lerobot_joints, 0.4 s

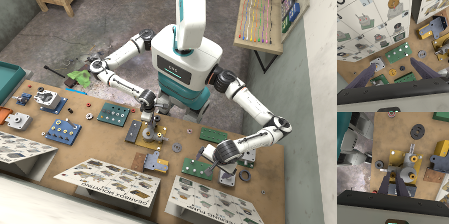R joints 87 16 -88 111 88 -92 -15, 345 -5 100, 0 0 -100, 94 35 0, 20. L joints 92 75 -73 106 96 -108 32, 400 400 213, 0 0 -100, -1 -100 0, 128. Torso joints 389. Base. Camera 674 333 1090, -39 -26 -88, -59 81 2
{"right_j1.pos": 86.7, "right_j2.pos": 15.6, "right_j3.pos": -87.8, "right_j4.pos": 111.1, "right_j5.pos": 87.7, "right_j6.pos": -92.3, "right_j7.pos": -15.4, "right_grip.pos": 16, "left_j1.pos": 92.5, "left_j2.pos": 74.8, "left_j3.pos": -72.9, "left_j4.pos": 106.0, "left_j5.pos": 96.4, "left_j6.pos": -108.4, "left_j7.pos": 32.0, "left_grip.pos": 100, "t1.pos": 389.3, "forward.pos": 0.0, "left.pos": 0.0, "turn_left.pos": 0.0}

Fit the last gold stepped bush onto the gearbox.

{"right_j1.pos": 86.3, "right_j2.pos": 15.5, "right_j3.pos": -88.3, "right_j4.pos": 111.0, "right_j5.pos": 87.1, "right_j6.pos": -92.3, "right_j7.pos": -15.3, "right_grip.pos": 24, "left_j1.pos": 92.5, "left_j2.pos": 74.8, "left_j3.pos": -72.9, "left_j4.pos": 106.0, "left_j5.pos": 96.4, "left_j6.pos": -108.5, "left_j7.pos": 32.1, "left_grip.pos": 100, "t1.pos": 389.3, "forward.pos": 0.0, "left.pos": 0.0, "turn_left.pos": 0.0}
